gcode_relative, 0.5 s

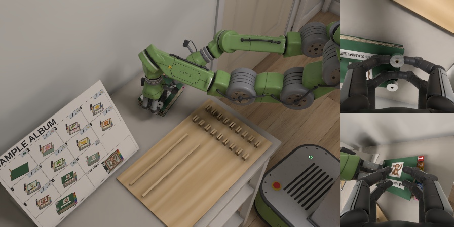R 577 423 71, 33 77 -54, 50 -63 -60, 22, tips 18 -19 147, 18 19 146, -18 19 147, -18 -19 146. L 532 537 35, 0 0 -100, -47 88 1, 18, tips 18 16 130, 18 -18 130, -18 -5 129, -18 5 129. Base. Camera -231 1064 1236, 47 -37 -80, -63 -78 -1

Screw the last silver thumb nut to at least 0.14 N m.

T1 G91 G1 X0.0 Y0.0 Z0.0 A0.0 B0.0 C0.0 S21.8
T2 G91 G1 X1.0 Y-2.9 Z0.3 A0.0 B0.0 C-10.7 S3.8
T2 M100 (thumb) -1.2 9.3 6.9
T2 M100 (index) -0.5 -12.8 11.8
T2 M100 (middle) 0.0 -10.7 11.0
T2 M100 (ring) 0.0 11.0 11.1
